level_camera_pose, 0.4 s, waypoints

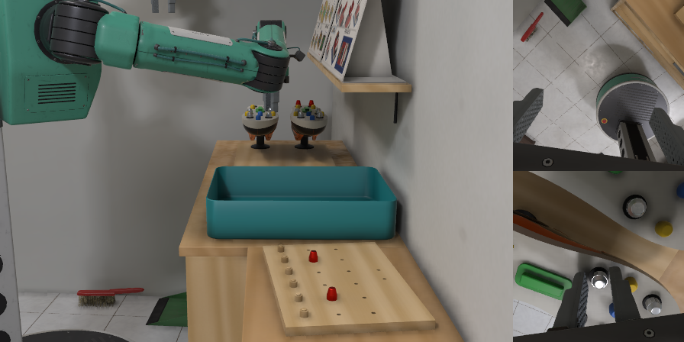R 41 268 1802, 0 100 1, 56 0 -83, 23. L -299 -6 2098, 0 100 0, 55 0 -84, 110. Base. Camera 431, 0 24 97, 100 0 0
R510567700500600501556500417023 L425499775500600500555500416110 B500500500

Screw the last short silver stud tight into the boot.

R510567700500600500576500435023
